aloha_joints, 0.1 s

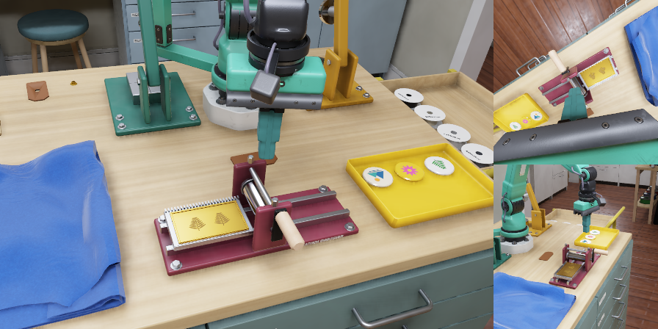R joints -31 14 102 64 2, 365 219 201, 0 0 -100, 49 -87 0, 0. Camera 820 401 549, -72 -33 -61, -46 89 6
[-0.541, 0.239, 1.784, 1.124, 0.028, 0.00]

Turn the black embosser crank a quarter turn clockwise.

[-0.669, 0.380, 1.724, 1.036, -0.010, 0.00]
